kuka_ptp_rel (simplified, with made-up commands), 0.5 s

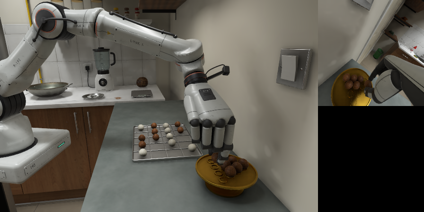R joints -3 39 71 -60 71 71, 797 -81 114, 6 2 -100, 36 -93 1, 12, tips 21 43 177, 22 89 178, 9 63 92, -15 59 82, -31 59 74. Torso joints 533. Base. Camera 727 -586 397, -16 94 -29, 99 16 -2

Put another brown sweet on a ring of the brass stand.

PTP_REL {A1 0.10, A2 2.24, A3 0.32, A4 -0.16, A5 -2.44, A6 2.66}
GRIP(0.0)
